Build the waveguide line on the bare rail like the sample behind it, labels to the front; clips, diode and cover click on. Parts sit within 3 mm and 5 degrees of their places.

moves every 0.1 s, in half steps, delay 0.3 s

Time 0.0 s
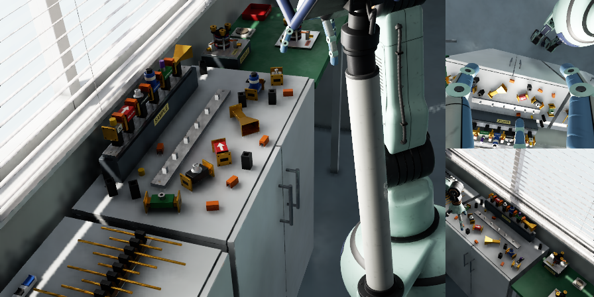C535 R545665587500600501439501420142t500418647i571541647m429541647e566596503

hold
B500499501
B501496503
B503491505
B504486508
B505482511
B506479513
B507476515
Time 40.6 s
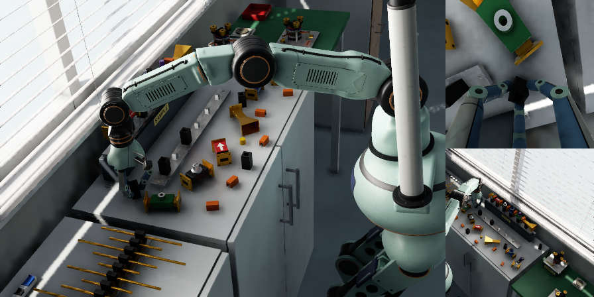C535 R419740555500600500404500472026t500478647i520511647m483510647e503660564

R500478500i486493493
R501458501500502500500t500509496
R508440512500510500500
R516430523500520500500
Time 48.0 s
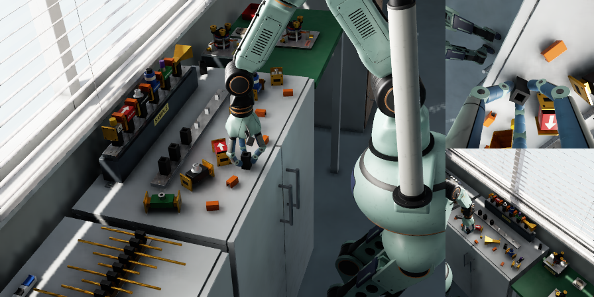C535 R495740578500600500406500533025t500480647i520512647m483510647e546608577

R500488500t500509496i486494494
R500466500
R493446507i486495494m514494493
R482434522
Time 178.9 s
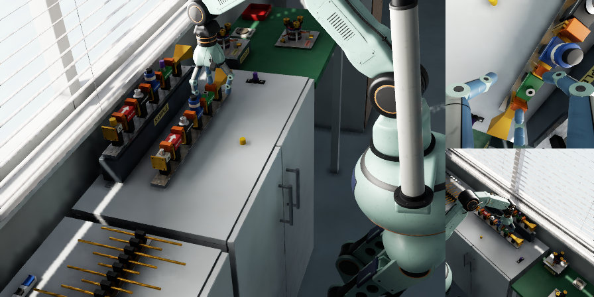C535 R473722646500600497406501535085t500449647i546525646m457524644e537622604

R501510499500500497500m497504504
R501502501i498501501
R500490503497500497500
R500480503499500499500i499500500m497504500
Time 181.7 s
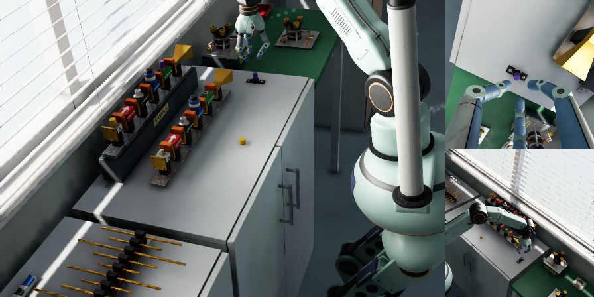C535 R507725696500600500407500536032t500476646i521512647m479512646e548631629

hold
hold
hold
R499514499t500505500i495497500m504497500
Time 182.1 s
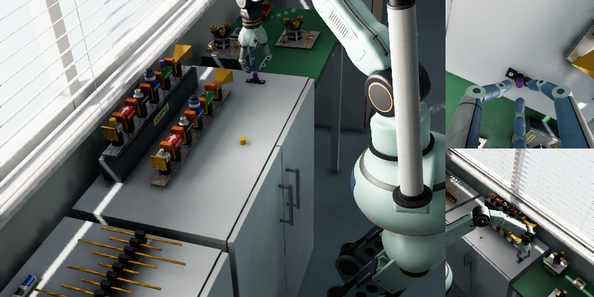C535 R508733697500600500407500536032t500476646i521512647m479512646e547633630

R500528497
R500530497t500505500
R500524500t500505500i495497500m504498500
R500514500t500505500i495497500m504498500
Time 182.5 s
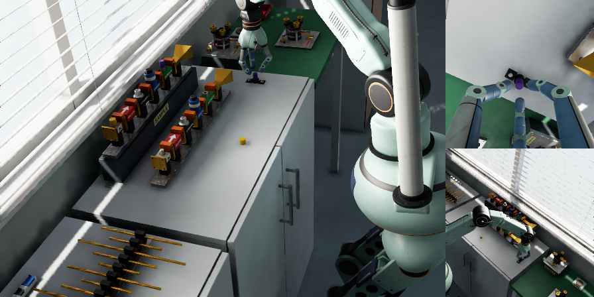C535 R508736697500600500407500536025t500480647i518511647m482511647e547634631

Rt500505500i495497500m504498500
Rt500505500i495497499m504497500
Rt500501500i495497499m504497500
Rt500502499i497498498m502499499
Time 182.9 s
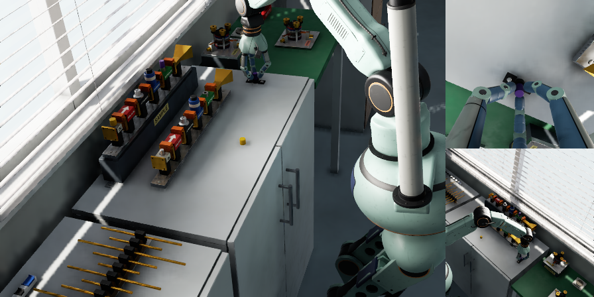C535 R507740697500600500407500536015t500485647i513508647m486508647e546636632

Rt500505497i493496496m506497496
Rt500509496i489494494m510495494
Rt500509495i489493493m511494493
R500490500
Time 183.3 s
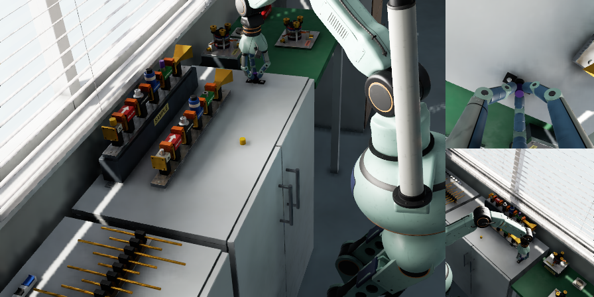C535 R507740697500600500407500536012t500486647i511507647m487507647e546636632

R500478500t500508496
R500466500i489494494m510494495
R499452499
R495432494
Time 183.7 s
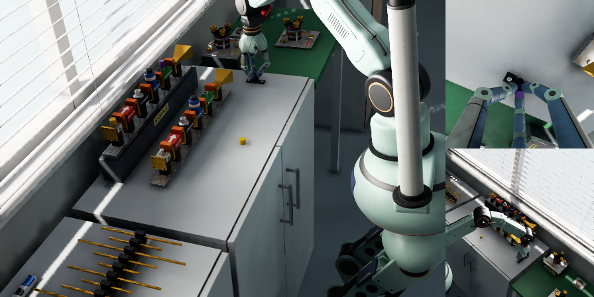C535 R507737697500600500407500536011t500487646i511506646m487507646e546635631

R486418485
R473418468
R460428452
R451446439
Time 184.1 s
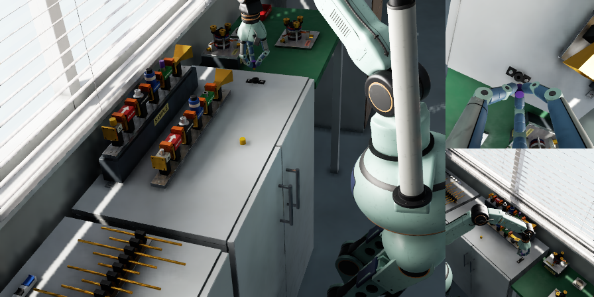C535 R506723695500600500407500536011t500487646i511506646m487507646e548629627

R444462432
R440478428
R438486423
R440492425
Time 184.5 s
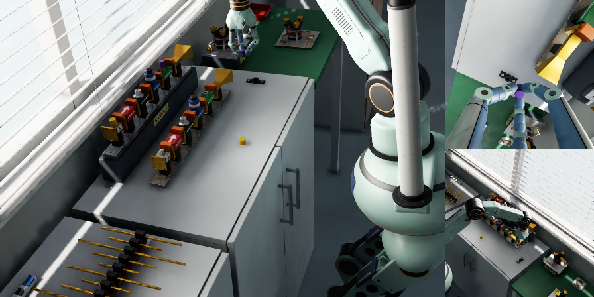C535 R496711683500600501407500536011t500487646i511506646m487507646e547623618

R438496426
R437502425
R438506423
R444514429
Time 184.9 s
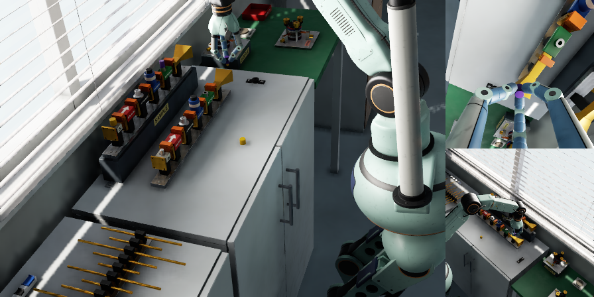C535 R482709666500600501407500536011t500487646i511506646m487507646e543620610

R449522438
R464530457
R482532478
R493520493
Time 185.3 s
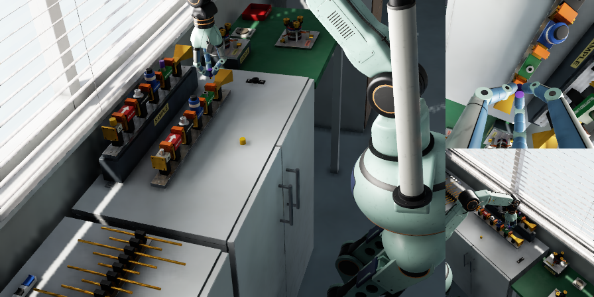C535 R470712650500600501407500536011t500487646i511506646m487507646e537621604

hold
R500500500
hold
hold
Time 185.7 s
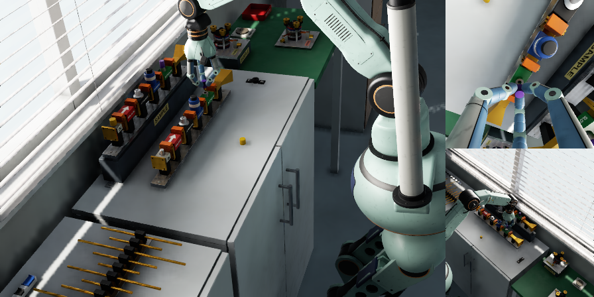C535 R467716647500600500407500536011t500487646i511506646m487507646e535623604

R501502499
R500506497497500500500
R500508497
R500508500
R500508503
R500508503
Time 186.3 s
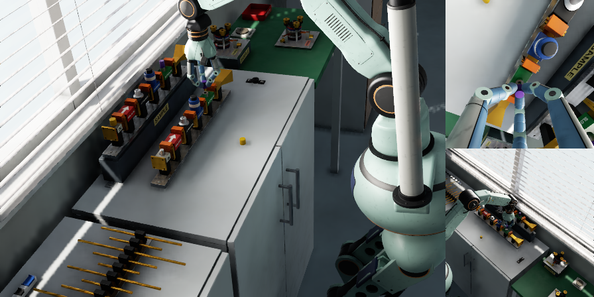C535 R467717647500600499407500536011t500487646i511506646m487507646e535623604

R500506503
R500506503
R500504503
R500504500
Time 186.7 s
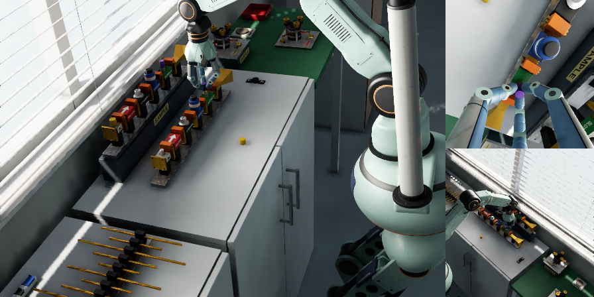C535 R467719647500600499407501536011t500487646i511506646m487507646e534624604

hold
R500502500
hold
hold
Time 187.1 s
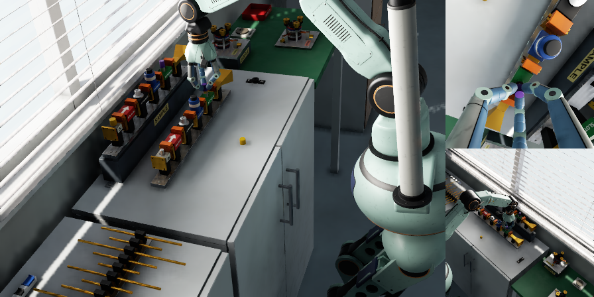C535 R467719647500600499407501536011t500487646i511506646m487507646e534624605

Rt500515493i482490489m518489489
R500504500t500523486i473484479m527484479
R500508500t500525484i470483476m530483476
R500512500
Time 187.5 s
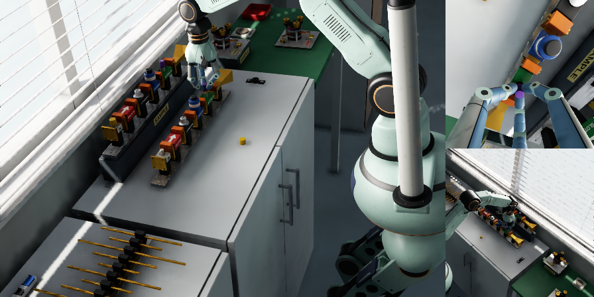C535 R467719647500600499407501536010t500487646i511506646m487507646e534624605

R500516500
R500522500t500523485
R500524500m529482476
R500528500
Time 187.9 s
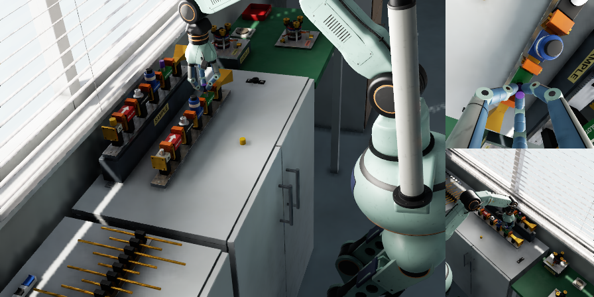C535 R467720648500600499407500536009t500489645i510506646m488507645e534625605

R500528500i470482475m529483477
R500530500
R500530500
R500528500500500497500
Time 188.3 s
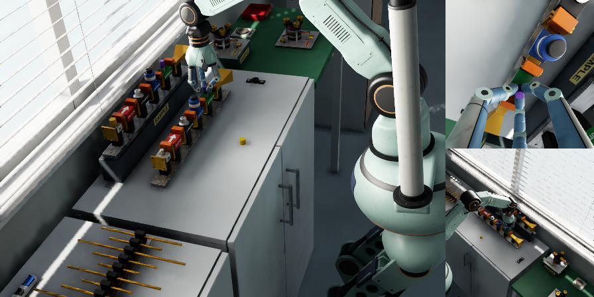C535 R467722647499600499407500536009t500488645i510506645m488507645e533625605

R500518500
R500508500
R500498500
R500492500
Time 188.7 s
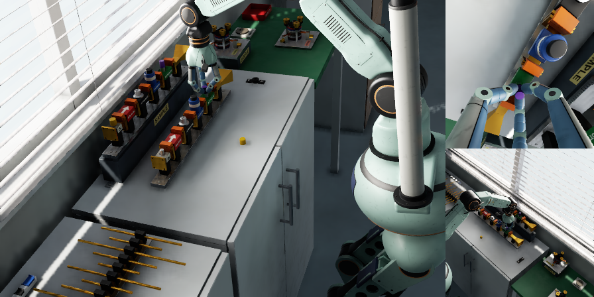C535 R467722647500600500407500536009t500488645i510506645m488507645e534625605

R500490500
hold
hold
hold
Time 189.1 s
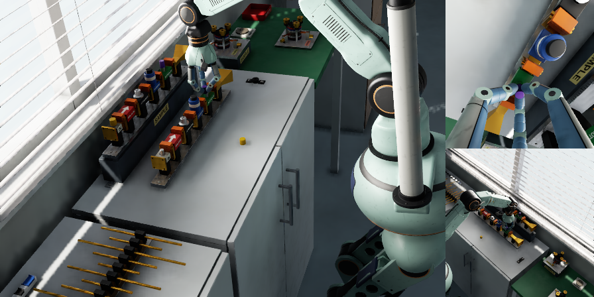C535 R467721647500600500407501536009t500488645i510506646m488507645e534625605

R501502501t500521487i472484478m527484480
R501506501t500510495i486492492m513492493
R500506500t500499500i501500500m500500501
R500502500t500497500i502501500m498501500
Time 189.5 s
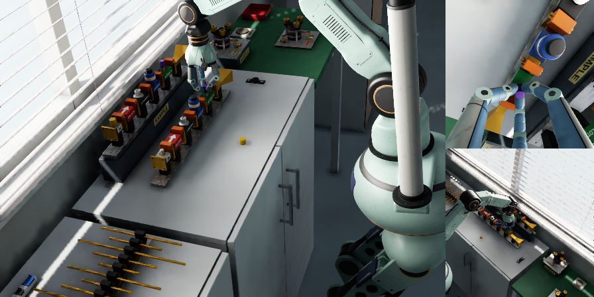C535 R467721647500600500407500536009t500488645i510506646m488507645e534625605

Rt500496500i504502500m497502500
R500500500t500490500i510506500m492505500
R500480500t500489501i511507500m490506500
R503460497500502500500t500493501i508505501m494504501
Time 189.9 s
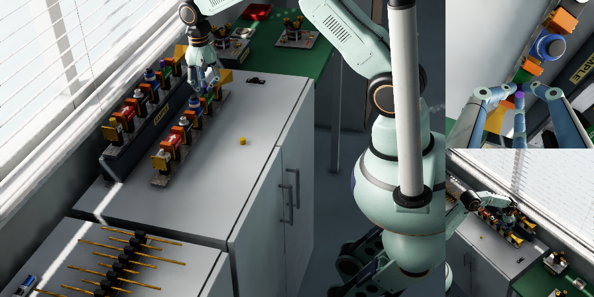C535 R467721648500600500407500536015t500485646i513507646m486508646e534625605

R512454483500508500500
R522460465500520500500i500500501
R536470442500544500500i499500500
R549480424499566499500
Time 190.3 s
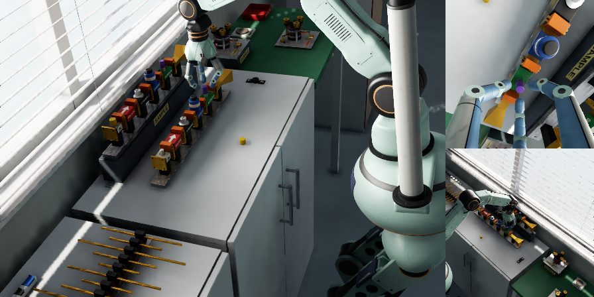C535 R468715646500600500408500539035t500475646i522513647m478513647e536622603

R555492418499574499500
R555502415500578497500
R555514415500578497500
R552526418500578500500
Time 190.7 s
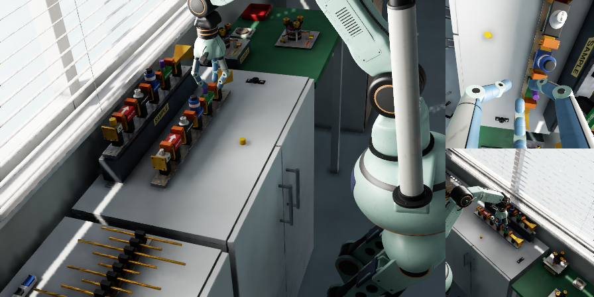C535 R478710631500600500433500574034t500475647i521513647m478513647e547611593

R549546426500580500500
R541562439499580499500
R527578458499574499500
R516584474500564500500
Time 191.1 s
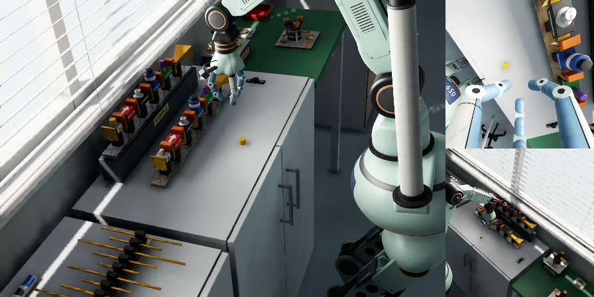C535 R490716613500600500487500599034t500475647i521513647m478513647e555605585

R509574486500544500500
R504554496500520500500
R501528499500508500500
R500508500
